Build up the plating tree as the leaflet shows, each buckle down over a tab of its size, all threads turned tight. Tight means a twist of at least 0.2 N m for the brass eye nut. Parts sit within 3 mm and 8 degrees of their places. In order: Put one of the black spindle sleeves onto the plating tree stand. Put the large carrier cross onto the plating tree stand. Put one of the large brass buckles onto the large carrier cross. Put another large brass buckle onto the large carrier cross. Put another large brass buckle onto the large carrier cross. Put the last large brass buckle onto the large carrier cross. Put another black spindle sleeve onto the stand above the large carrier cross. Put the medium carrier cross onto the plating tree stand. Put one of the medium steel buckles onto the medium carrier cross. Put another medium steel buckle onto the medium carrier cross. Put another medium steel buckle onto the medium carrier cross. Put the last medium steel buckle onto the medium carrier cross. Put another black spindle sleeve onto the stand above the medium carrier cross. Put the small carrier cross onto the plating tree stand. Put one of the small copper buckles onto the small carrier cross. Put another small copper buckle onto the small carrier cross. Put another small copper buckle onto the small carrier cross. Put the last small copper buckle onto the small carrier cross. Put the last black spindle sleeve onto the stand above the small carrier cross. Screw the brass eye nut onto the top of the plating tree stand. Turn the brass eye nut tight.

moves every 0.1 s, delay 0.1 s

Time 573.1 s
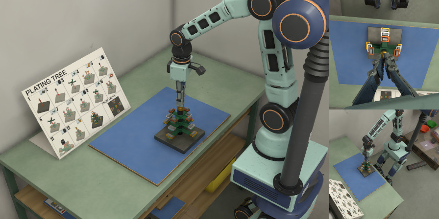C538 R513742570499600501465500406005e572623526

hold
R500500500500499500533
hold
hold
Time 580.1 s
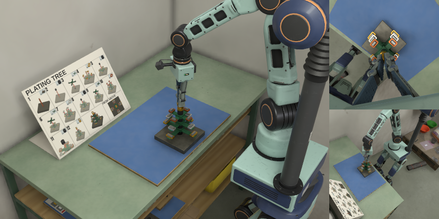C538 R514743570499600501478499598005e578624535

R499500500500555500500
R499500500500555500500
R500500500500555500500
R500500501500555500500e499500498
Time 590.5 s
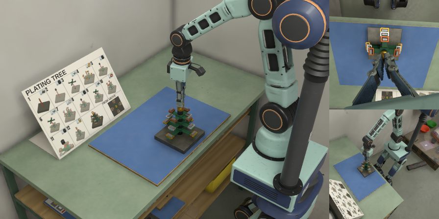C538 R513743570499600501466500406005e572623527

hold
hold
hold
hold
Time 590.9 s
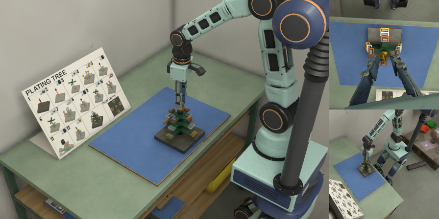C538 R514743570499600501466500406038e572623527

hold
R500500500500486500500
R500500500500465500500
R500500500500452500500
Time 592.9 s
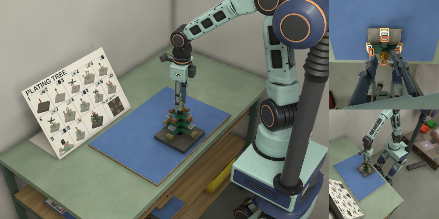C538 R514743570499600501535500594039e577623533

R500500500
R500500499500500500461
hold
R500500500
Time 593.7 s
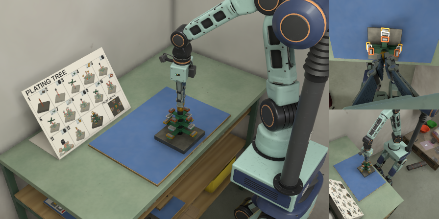C538 R514743570499600501534500594005e577623534

hold
hold
R500500500500513500500
R500500500500532500500
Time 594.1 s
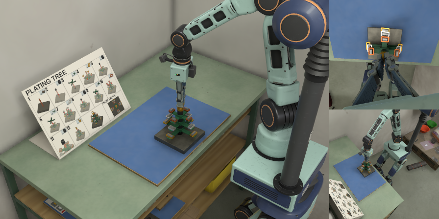C538 R514743570499600501536500593005e577623534

R500500500500543500500
R500500500500546500500
R500500500500547500500
R500500500500548500500
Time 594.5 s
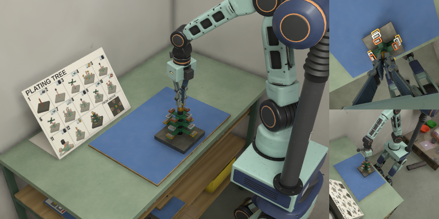C538 R514743570499600501584500554005e576623532

R500500500500546500500
R500500500500545500500
R500500500500541500500
R500500500500536500500
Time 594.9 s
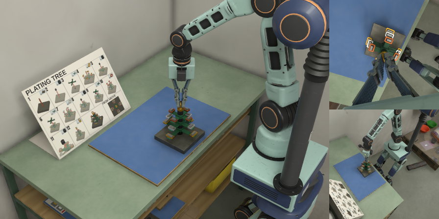C538 R514743570499600501599501488005e575623530

R500500500500531500500
R500500500500525500500
R500500500500520500500
R500500500500516500500
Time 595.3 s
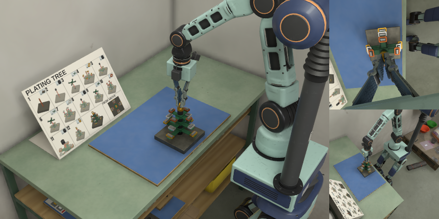C538 R514743570499600501588501452005e574623529

R500500500500510500500
R500500500500505500500
hold
hold
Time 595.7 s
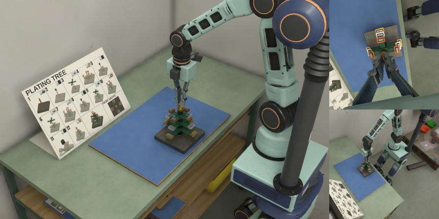C538 R514743570499600501580501440005e574623529

R500500500500501500540
R500500500500501500540
R500500500500500500540
R500498500500500500540
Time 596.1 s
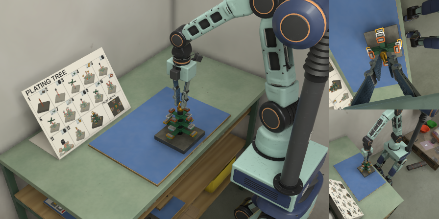C538 R514743570499600501580501440023e574623529

R500488500500500500540
R501475500500500500540
R504461497500500500540
R508455493500500500540
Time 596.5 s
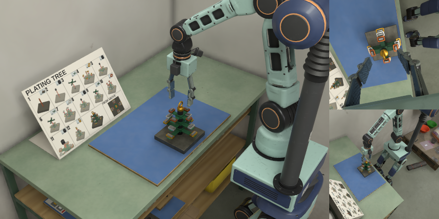C538 R514735570499600501580501440080e576622526

R513464490500500500540
R515478489499500500537
R510491492
hold
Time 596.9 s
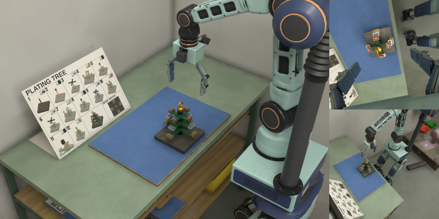C538 R519722566499600501580502440136e584619515

hold
hold
hold
hold
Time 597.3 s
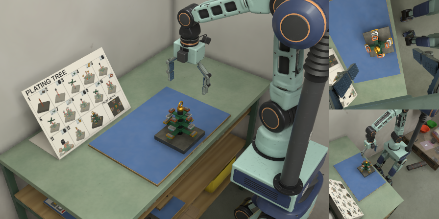C538 R520722565499600500580501440138e584619515

hold
hold
hold
hold
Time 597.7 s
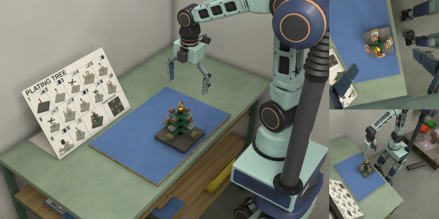C538 R519722565499600500580501440138e584619515

hold
hold
hold
hold
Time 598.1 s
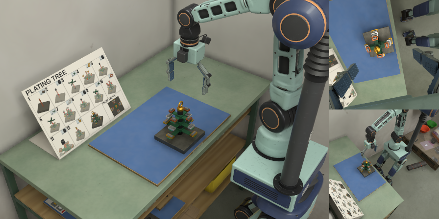C538 R519722565499600500580501440138e584619515

done
